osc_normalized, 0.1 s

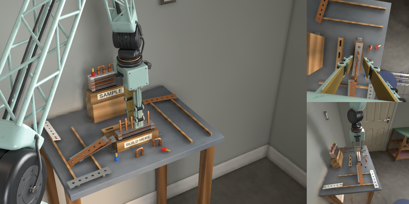R 553 -546 913, -2 -4 -100, -100 1 2, 44. Base. Camera -597 18 1795, 74 -41 -53, -49 -87 -1

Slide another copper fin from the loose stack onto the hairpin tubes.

[0.001, 0.105, 0.009, -0.051, 0.037, -0.004, 0.50, 0.000, 0.000, 0.000]
